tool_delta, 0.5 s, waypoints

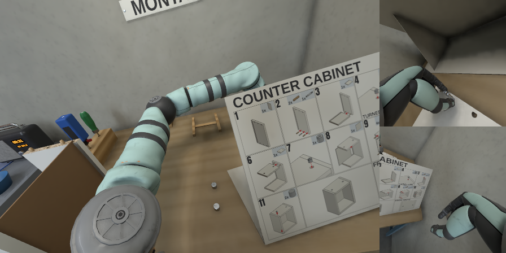R 316 5 21, 0 100 0, 71 0 70, 9, tips 13 24 105, 13 55 106, 5 37 63. L 222 345 402, -1 100 -7, -89 2 46, 9, tips 13 -24 105, 13 -55 106, 5 -37 62. Base. Head 56 26. Camera 388, -13 55 82, 98 22 0

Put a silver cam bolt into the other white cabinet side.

R499500500499500500499t500500500i500499500m500500500 L500500484500500500500t500500500i500500500m500500500 B500500500 E495501
